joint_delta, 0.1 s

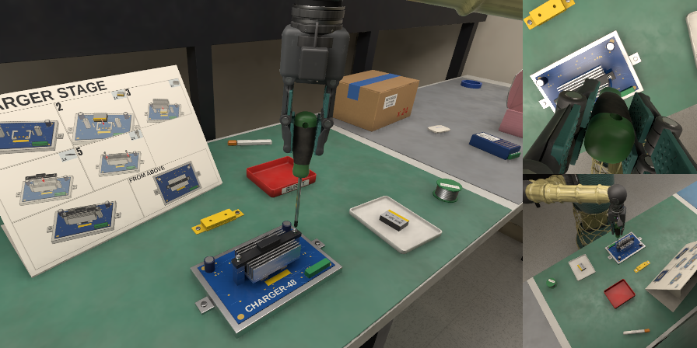R joints 130 30 75 88 -56 -97 -94, 727 -71 244, 0 1 -100, -50 -87 -1, 31. Torso joints 470. Base. Camera 341 162 440, 79 -34 -51, -38 -92 3

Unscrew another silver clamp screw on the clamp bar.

R531494455504525524749469 B500500500
